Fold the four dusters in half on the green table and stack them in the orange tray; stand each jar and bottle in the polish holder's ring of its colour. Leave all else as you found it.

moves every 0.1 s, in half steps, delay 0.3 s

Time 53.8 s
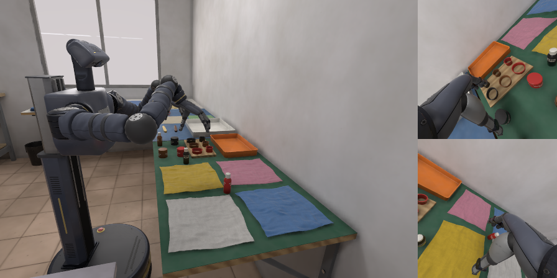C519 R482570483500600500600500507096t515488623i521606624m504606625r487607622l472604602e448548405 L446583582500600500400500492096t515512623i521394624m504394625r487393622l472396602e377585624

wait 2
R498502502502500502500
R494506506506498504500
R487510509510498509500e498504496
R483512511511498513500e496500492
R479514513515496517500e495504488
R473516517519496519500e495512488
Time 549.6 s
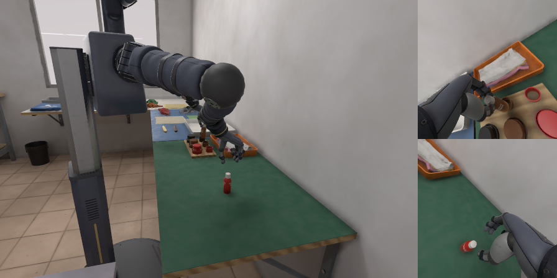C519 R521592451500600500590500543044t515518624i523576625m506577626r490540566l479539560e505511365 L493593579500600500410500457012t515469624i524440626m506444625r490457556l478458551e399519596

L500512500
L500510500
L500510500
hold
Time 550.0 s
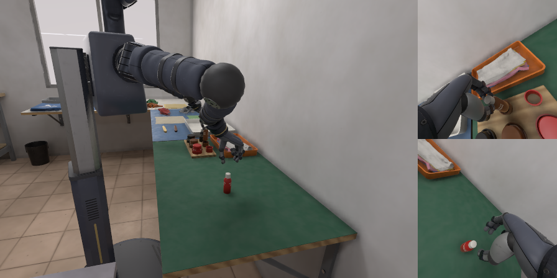C519 R521591451500600500590500543044t515518624i523576625m506577626r490540566l479539560e505511365 L494597579500600500410500457012t515469624i524440626m506444625r490457556l478458551e401521596

L500502500
hold
L498500499
Lt502487496i498512496m500501500
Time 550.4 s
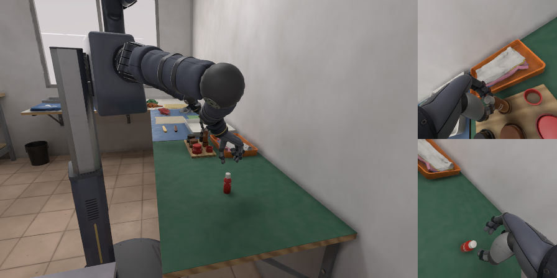C519 R521591451500600500590500543044t515518624i523576625m506577626r490540566l479539560e505511365 L495598579500600500410500457012t515469624i524440626m506444625r490457556l478458551e401522595

L498500499503500499500
L498500499507500497500
L498502499510500494500
L497504501511500493500
L497504501508500495500
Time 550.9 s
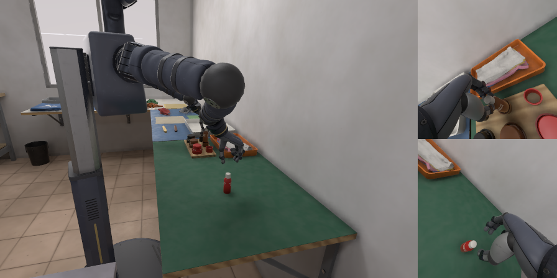C519 R521591451500600500590500543044t515518624i523576625m506577626r490540566l479539560e505511365 L494598579501600502410502457012t514469624i524440626m506444625r490457556l478458551e401522595

L498506499
L498508499
L500512500e503502499
L500514500e505502499
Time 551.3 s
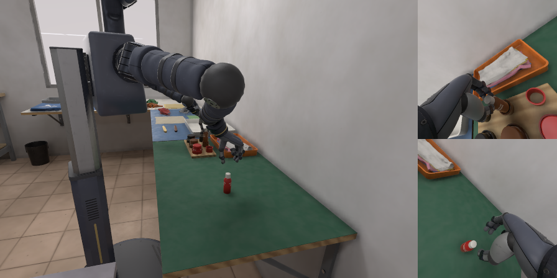C519 R521591451500600500590500543044t515518624i523576625m506577626r490540566l479539560e505511365 L494600579505600507410507457012t514469624i524440626m506444625r490457556l478458551e400524595

L500514500e504504498
L500518500e502508497
L500518500e502510497
L500516500e504508498
